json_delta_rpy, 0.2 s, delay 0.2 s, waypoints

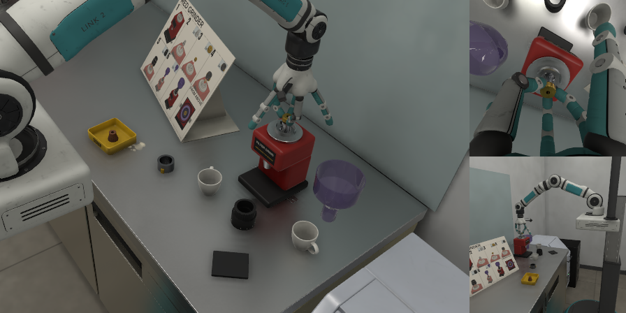R 729 18 233, 0 0 -100, 44 90 0, 19, tips 0 -17 146, 99 -32 140, 11 14 145, -11 14 146, -98 -31 141. Base. Camera -45 -662 975, 50 56 -66, 79 -60 9

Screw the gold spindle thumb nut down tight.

{"arm": {"position": {"x": -0.2, "y": 0.4, "z": -0.1}, "rotation": {"roll": 0.3, "pitch": 0.1, "yaw": -49.0}, "grip": 0.03, "thumb": {"thumb_x": 0.0, "thumb_y": 16.3, "thumb_z": -9.2}, "index": {"index_x": -4.5, "index_y": 1.5, "index_z": 2.5}, "middle": {"middle_x": -8.4, "middle_y": -10.9, "middle_z": -7.3}, "ring": {"ring_x": 8.4, "ring_y": -11.2, "ring_z": -7.6}, "little": {"little_x": 3.3, "little_y": 1.0, "little_z": 2.3}}, "base": {"forward": -0.4, "left": 0.0, "turn_left": 0.0}}
